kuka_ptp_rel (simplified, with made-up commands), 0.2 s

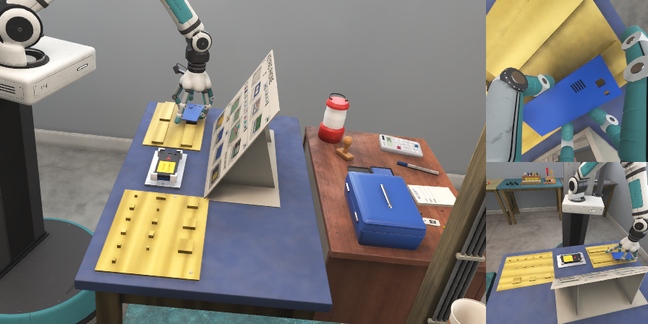R joints -42 39 105 0 36 31, 453 350 29, 0 0 -100, 98 18 0, 62, tips 0 -39 146, 96 -31 141, 23 32 146, -23 32 146, -99 -32 140. Torso joints 675. Base. Camera 1024 -1135 786, -21 84 -51, 94 31 12

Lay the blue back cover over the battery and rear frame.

PTP_REL {A1 2.68, A2 -3.17, A3 2.79, A4 0.01, A5 0.40, A6 -3.19}
GRIP(47.2)
